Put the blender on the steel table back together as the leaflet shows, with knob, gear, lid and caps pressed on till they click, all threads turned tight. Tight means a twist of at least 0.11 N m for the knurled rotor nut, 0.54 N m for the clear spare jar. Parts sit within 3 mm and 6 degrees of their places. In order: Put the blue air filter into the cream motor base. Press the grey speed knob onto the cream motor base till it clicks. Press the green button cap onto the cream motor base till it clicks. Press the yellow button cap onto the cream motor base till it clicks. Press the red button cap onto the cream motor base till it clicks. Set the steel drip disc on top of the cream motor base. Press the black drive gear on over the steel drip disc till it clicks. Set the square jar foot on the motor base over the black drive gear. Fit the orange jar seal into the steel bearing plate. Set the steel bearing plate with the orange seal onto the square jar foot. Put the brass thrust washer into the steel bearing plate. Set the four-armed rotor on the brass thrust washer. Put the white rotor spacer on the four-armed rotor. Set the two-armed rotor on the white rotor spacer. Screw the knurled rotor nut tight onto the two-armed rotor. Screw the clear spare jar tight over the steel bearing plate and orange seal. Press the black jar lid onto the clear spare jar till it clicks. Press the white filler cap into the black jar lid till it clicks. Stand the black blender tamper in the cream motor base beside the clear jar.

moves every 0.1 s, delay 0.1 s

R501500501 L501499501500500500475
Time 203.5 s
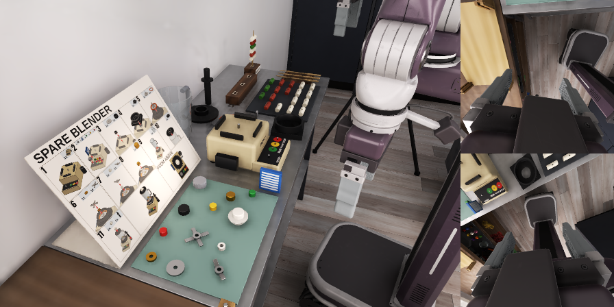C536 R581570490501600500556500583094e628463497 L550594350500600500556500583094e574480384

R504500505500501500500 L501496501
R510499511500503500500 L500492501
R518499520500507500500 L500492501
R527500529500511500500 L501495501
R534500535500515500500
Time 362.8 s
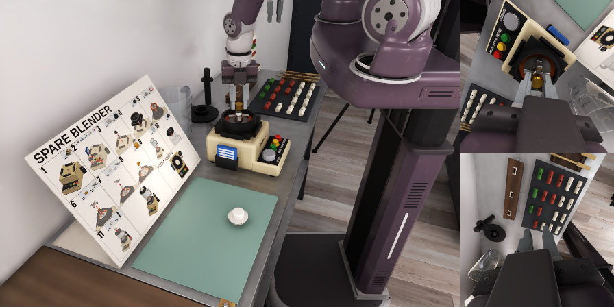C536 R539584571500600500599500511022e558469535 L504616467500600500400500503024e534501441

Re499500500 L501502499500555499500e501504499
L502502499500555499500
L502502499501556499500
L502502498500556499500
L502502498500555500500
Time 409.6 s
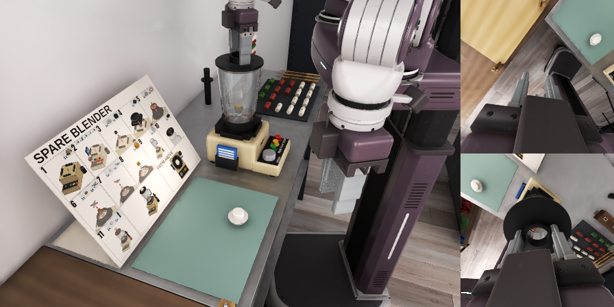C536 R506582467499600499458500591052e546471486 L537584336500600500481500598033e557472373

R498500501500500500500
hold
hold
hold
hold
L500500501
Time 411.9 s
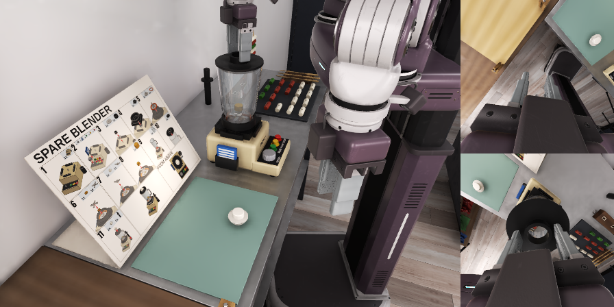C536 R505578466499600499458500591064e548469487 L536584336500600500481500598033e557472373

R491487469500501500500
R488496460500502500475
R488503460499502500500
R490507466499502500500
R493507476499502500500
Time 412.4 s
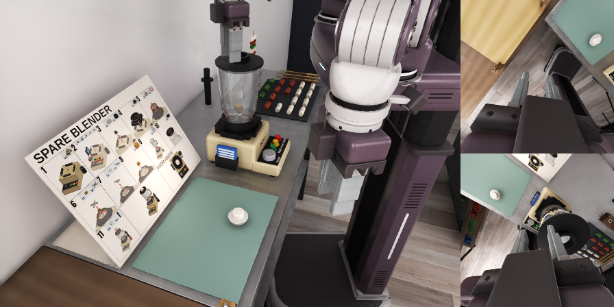C536 R500574448499600500461500592039e545471479 L536584336500600500481500598033e557472373

R496505486
R499502494
hold
hold
hold
hold
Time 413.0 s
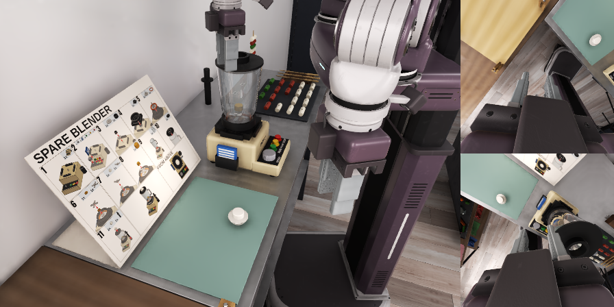C536 R498576442499600499462500592039e541475474 L536584336500600500481500598033e557472374

hold
R500499502
hold
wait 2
B498504500
B491514501
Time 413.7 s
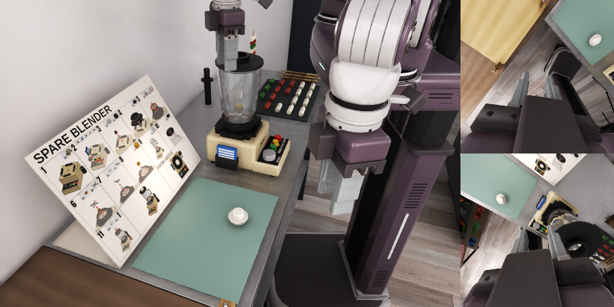C536 R498576442499600499462500592039e541475475 L536584336500600500481500598033e557472373

B482526501
B475536501
B473540502
B476536502
B483526501
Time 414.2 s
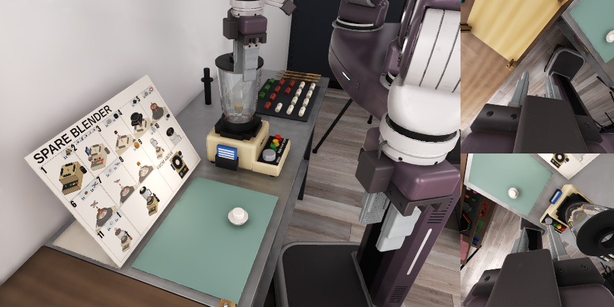C536 R508576427499600499462500592039e551474460 L547584321500600500481500598033e567472359

B492512500
hold
hold
hold
hold
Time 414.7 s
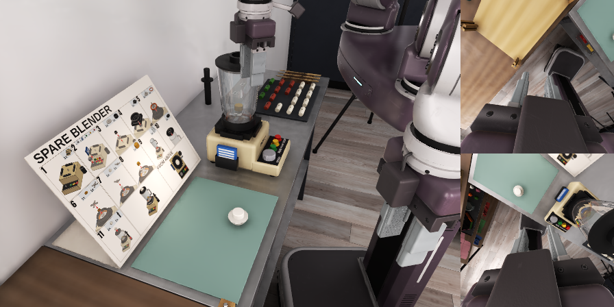C536 R511576422499600499462501592039e555474453 L550584315500600500481500598033e571472352

hold
hold
hold
hold
hold
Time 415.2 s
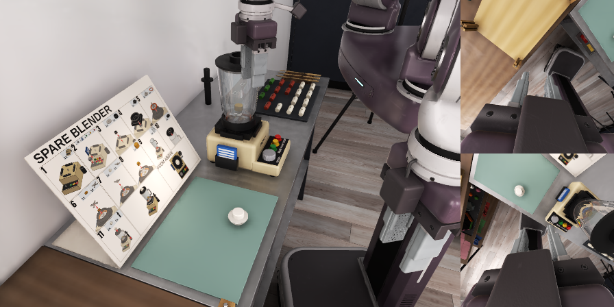C536 R512576420499600499461500592039e555475453 L551584313500600500480500598033e571472352

R500507498
R499516493
R498528490500501500500
R497538487500502500500
R496545485500502500500
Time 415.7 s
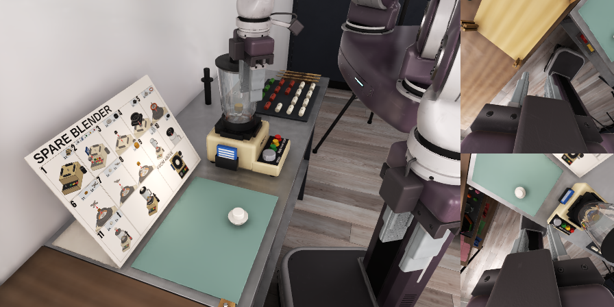C536 R511586417500600500462500593039e552479449 L551584314500600500481500598033e571472352

R495547484499502500500
R496548483499502500500
R496549483499502501500
R496549483499503501500
R496549482
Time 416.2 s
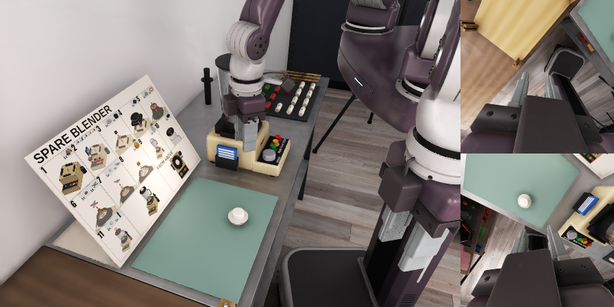C536 R508612407500600500466500594039e541498437 L551584314500600500481500598033e571472352

R495549482499502501500
R495548483500503501500
R496545484500503500500
R497540486499502500500
R498529490499502501500
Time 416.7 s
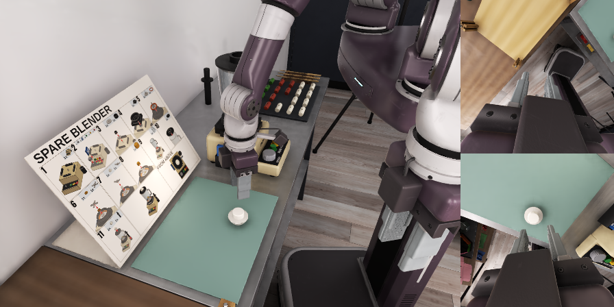C536 R505638398501600501471499596039e536523427 L551584314500600500481500598033e571472352

R499518494
R500509497
hold
hold
hold
hold
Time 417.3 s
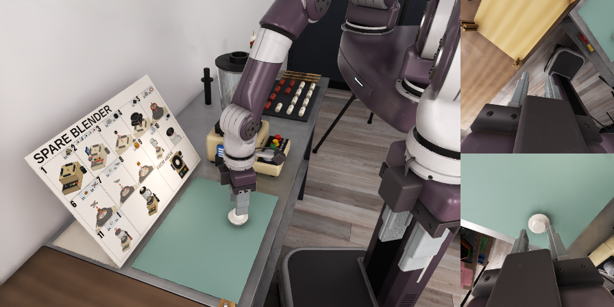C536 R505645395500600500472500596039e535533425 L551584314500600500481500598033e571472352

hold
hold
R500498500
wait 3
R502504503
R502510505
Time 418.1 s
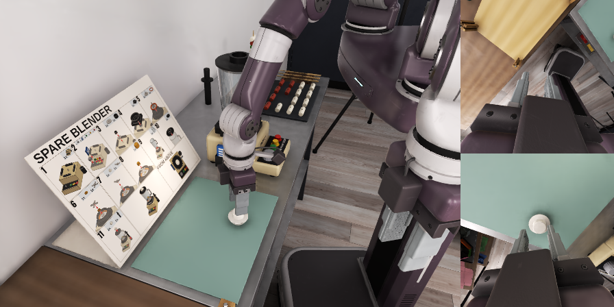C536 R505645395500600500472500596039e535533425 L551584314500600500481500598033e571472352

R501514504499500500500
R500516503
R500514502
R501510501
R502505501
